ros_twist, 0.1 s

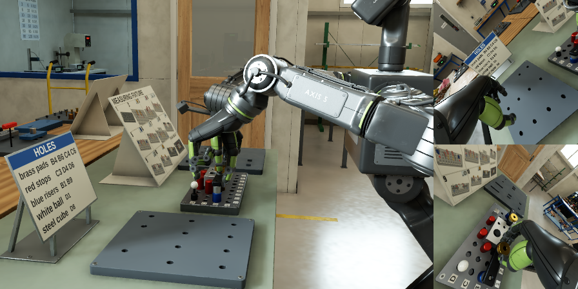R 451 65 82, 1 0 -100, -1 -100 0, 23, tips 13 27 124, 24 64 125, 6 66 125, -10 42 56, -22 41 51. L 423 386 156, 0 0 -100, -99 17 0, 28, tips 15 -17 124, 15 -77 125, 6 -43 75, -10 -40 66, -22 -39 60. Base. Camera 296 1172 399, 14 -96 -22, -99 -15 2

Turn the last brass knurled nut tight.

right_twist: {linear: {x: 0.004, y: -0.002, z: 0.005}, angular: {x: 0.00, y: 0.00, z: 0.00}}
right_gripper: {position: 0.009}
right_thumb: {thumb_x: -0.034, thumb_y: -0.131, thumb_z: 0.045}
right_index: {index_x: 0.011, index_y: 0.075, index_z: 0.025}
right_middle: {middle_x: 0.001, middle_y: 0.075, middle_z: 0.030}
right_ring: {ring_x: 0.000, ring_y: 0.000, ring_z: 0.000}
right_little: {little_x: 0.000, little_y: 0.000, little_z: 0.000}
left_twist: {linear: {x: 0.000, y: 0.000, z: 0.000}, angular: {x: 0.00, y: 0.00, z: 0.00}}
left_gripper: {position: 0.028}
left_thumb: {thumb_x: 0.000, thumb_y: 0.000, thumb_z: 0.000}
left_index: {index_x: 0.000, index_y: 0.000, index_z: 0.000}
left_middle: {middle_x: 0.000, middle_y: 0.000, middle_z: 0.000}
left_ring: {ring_x: 0.000, ring_y: 0.000, ring_z: 0.000}
left_little: {little_x: 0.000, little_y: 0.000, little_z: 0.000}
cmd_vel: {linear: {x: 0.000, y: 0.000}, angular: {z: 0.00}}
